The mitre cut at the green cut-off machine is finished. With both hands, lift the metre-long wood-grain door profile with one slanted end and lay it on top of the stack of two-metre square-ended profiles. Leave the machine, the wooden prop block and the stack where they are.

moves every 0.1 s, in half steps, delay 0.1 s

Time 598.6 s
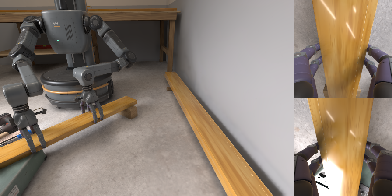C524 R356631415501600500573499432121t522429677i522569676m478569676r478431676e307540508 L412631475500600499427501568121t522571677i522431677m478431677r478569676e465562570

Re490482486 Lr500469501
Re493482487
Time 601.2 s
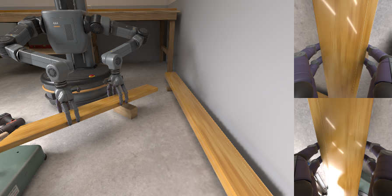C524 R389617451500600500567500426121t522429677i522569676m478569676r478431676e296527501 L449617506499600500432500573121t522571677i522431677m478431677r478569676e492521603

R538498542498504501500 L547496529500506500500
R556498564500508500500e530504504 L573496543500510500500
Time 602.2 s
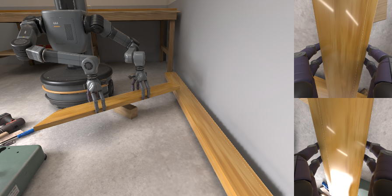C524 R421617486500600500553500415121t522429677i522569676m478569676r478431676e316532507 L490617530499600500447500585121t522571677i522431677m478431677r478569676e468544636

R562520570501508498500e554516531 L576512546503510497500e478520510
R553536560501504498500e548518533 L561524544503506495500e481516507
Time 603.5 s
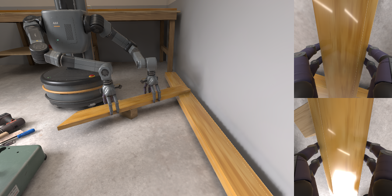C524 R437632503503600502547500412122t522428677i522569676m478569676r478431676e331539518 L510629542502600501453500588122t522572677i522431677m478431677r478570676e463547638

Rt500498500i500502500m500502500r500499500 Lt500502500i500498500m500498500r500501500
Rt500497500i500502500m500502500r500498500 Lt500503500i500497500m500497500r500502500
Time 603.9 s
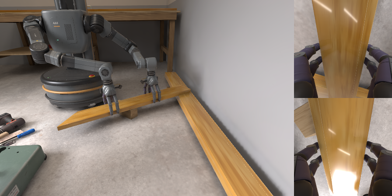C524 R437632503502600502547501412128t522425677i522572676m478572676r478428676e331539518 L510629542502600502453499588128t522575677i522428676m478428676r478572676e463547638

Rr500489500 Li500492500
Rr500493500 Li500494500r500506500
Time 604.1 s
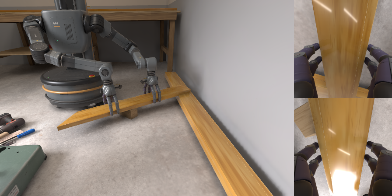C524 R437632503502600502547501412140t522420676i522579676m478579676r478421676e331539518 L510630542502600502453499588140t522580677i522421677m478421676r478580676e464547638

Rr500499500 Lt500501499
Lr500499500
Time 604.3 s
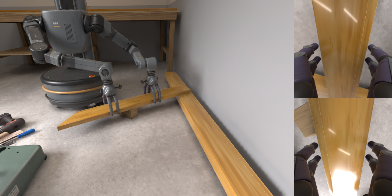C524 R437632503502600502547501412145t522418676i522582676m478582676r478417676e331539518 L510630542502600502453499588145t522582677i522418676m478418676r478583676e464547638

hold
R498500501 L498500499
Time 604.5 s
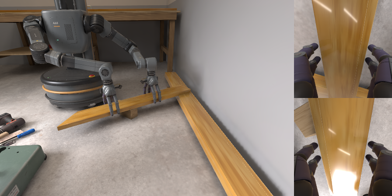C524 R437632503502600502547501412146t522418676i522582676m478582676r478418676e331539518 L510630542502600502453499588145t522582676i522418676m478418676r478582676e464547638

R490492494 L485492491
R478482487501500498500 L469482483
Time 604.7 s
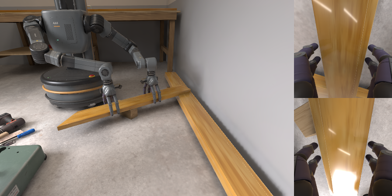C524 R436632503502600502547501412145t522418676i522582676m478582676r478418676e331539518 L509629542502600502453499588145t522582676i522418676m478418676r478582676e464547638

R468480482503500495500 L447480473
R459484480506500492500 L430484463
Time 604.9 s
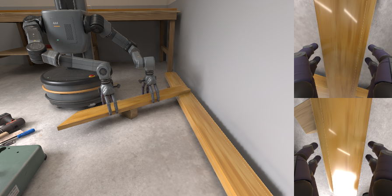C524 R433630502504600503547501412145t522418676i522582676m478582676r478418676e328539516 L505627539502600502453499588145t522582676i522418676m478418676r478582676e463547638

R455488477508500490500 L418490456
R451492472507502488500 L410492451
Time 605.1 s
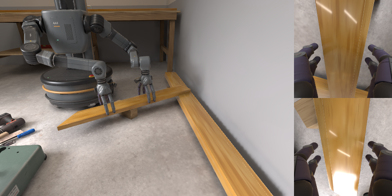C524 R429628499507600505547501412145t522418676i522582676m478582676r478418676e321539513 L496626535502600502453499588145t522582676i522418676m478418676r478582676e463548637

R451496472507502486500e424506479 L408496450
R450498474509500485500e425502481 L408498450
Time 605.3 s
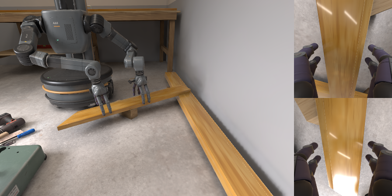C524 R424627496512599507546500411145t522418676i522582676m478582676r478418676e313540510 L486625529503600503453499588145t522582676i522418676m478418676r478582676e464550635

R452500474509500487500 L406500450e515512463
R451502472507500488500 L408500448e515514457
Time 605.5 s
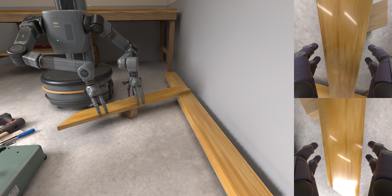C524 R418627494518598510547500411145t522418676i522582676m478582676r478418676e304540508 L476625524503600503453499588145t522582676i522418676m478418676r478582676e465551631

R452506474507500488500 L408504450e512518451
R450508474508500490500 L406508450e509522448
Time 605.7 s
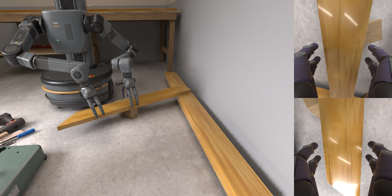C524 R413628491522597512547500412145t522418676i522582676m478582676r478418676e297541507 L466625519503600503453499588145t522582676i522418676m478418676r478582676e467553626

R452510474506500492500 L406510450
R452514475505500495500 L408512450
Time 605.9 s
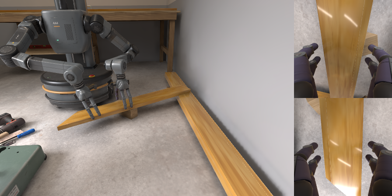C524 R408628488526595514547501412145t522418676i522582676m478582676r478418676e290541507 L455626513503600503453499588145t522582676i522418676m478418676r478582676e468555620

R456518476 L420514455
R464520481 L433516464
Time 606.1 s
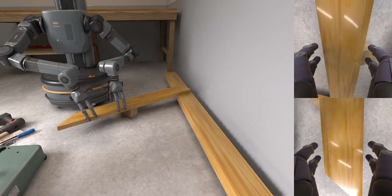C524 R403630485528595516547501411145t522418676i522582676m478582676r478418676e285542508 L445628508503600503453499588145t522582676i522418676m478418676r478582676e468559613

R471520485500500500500 L452518475
R478520489 L466518482
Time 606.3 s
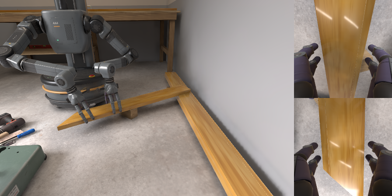C524 R399632484528595516547501412145t522418676i522582676m478582676r478418676e282543509 L439630504503600503453499588145t522582676i522418676m478418676r478582676e466562608

R488514493 L483512490
L493504498
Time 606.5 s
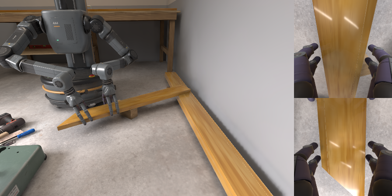C524 R397635483528595516547501412145t522418676i522582676m478582676r478418676e281543509 L436632503503600503453499588145t522582676i522418676m478418676r478582676e465564605

hold
hold
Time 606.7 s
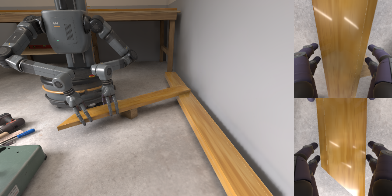C524 R397635482528595516547501412145t522418676i522582676m478582676r478418676e281543509 L435632503502600503453499588145t522582676i522418676m478418676r478582676e464564605

Rt500504500i500498500m500498500r500503500 Lt500497500i500501500m500502500r500498500
Rt500512500i500489500m500489500r500511500 Lt500489500i500510500m500510500r500489500
Rt500512500i500488500m500488500r500512500 Lt500488500i500511500m500511500r500488500
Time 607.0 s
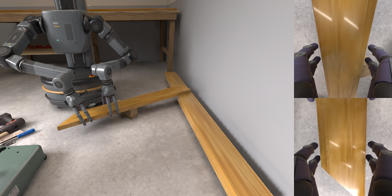C524 R397635482528595516547501412144t522419676i522582676m478582676r478419676e281543509 L435632503502600502453499588144t522582676i522418676m478419676r478581676e464564605

Rt500508500i500489500m500489500r500511500 Lt500491500i500510499m500510499r500489500
Rt500501501i500501500m500501500r500499500 Lt500495500i500503499m500503499r500496500
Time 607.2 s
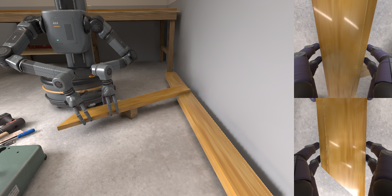C524 R397635482528595516547501412125t522428676i522573676m478573676r478428676e281543509 L435632503502600502453499588127t522572676i522427677m478427676r478572676e464564605

Rt500499502i500491502m500491502r500509502 Lt500502501i500506501m500507501r500493501
Rt500508502i500479502m500479502r500521502 Lt500494503i500519503m500520503r500481502
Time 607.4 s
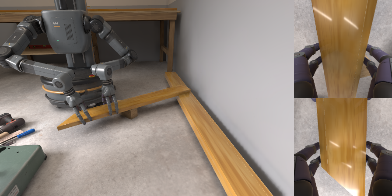C524 R397635482528595516547501412125t522428676i522572676m478572676r478428676e281543509 L435632503502600502453499588124t522571676i522428676m478428675r478570676e464564605

Rt500517502i500468501m500468501r500532501 Lt500485503i500531502m500531502r500470501
Ri500471501m500471501r500532501 Lt500483502r500469501
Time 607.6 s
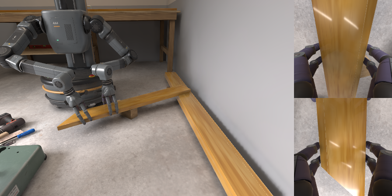C524 R397635482528595516546501411123t522428677i522570677m478570677r478429676e281543509 L435632503502600502453499588123t522572677i522430676m478430676r478570676e464564605

R503492503498498499500r500532501 L503494505498500501500i500528501
R509482510496496499500 L507484513496498501500m500529501
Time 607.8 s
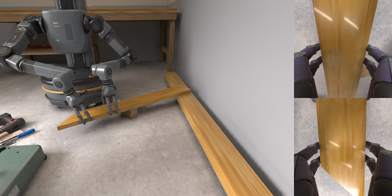C524 R397635482527595516546502411122t522428677i522569677m478569677r478430676e281543509 L435632503502600502453499588121t522571677i522431677m478430676r478569676e464564605

R522480521494494500500 L518482528498494501500
R533486532496490501500r500530501 L529488546501490502500
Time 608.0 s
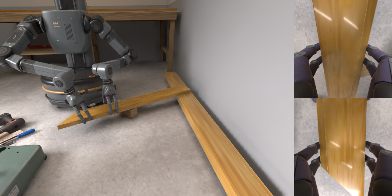C524 R398633483527595515547501412122t522428677i522569677m478569677r478430676e281543509 L436631504502600500453501588121t522571677i522430677m478430676r478569676e465563608

R547494543498486501500 L537494561501486502500
R557496549498484499500e543500499 L543496569502484499500
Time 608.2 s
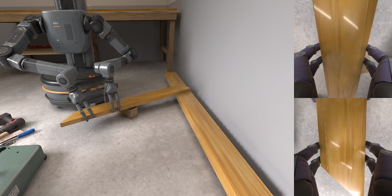C524 R401631487525595515550501413122t522428677i522569677m478569677r478430676e284543509 L439630509501600499450501587121t522571677i522430677m478430676r478569676e465561614

R559498552499484496500e548502500 L548496572502484499500
R562498554499484498500e552502503 L550494572502484499500
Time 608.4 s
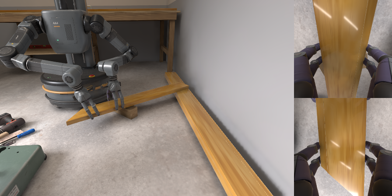C524 R407631492524596516555501416122t522428677i522569677m478569677r478430676e289543508 L444630516501600499445501584121t522571677i522430677m478430676r478569676e464557623

R564498553498484499500 L552494571502484499500
R566498553497484497500 L551494569502486499500
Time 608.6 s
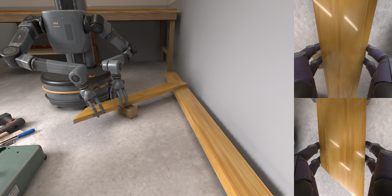C524 R414631498523596518559501419122t522428677i522569677m478569677r478430676e295543509 L449629524501600499441501580121t522571677i522430677m478430676r478569676e462554632

R566500553499486496500 L553496569502486499500
R566500553499486498500 L553496569504486499500e437498558
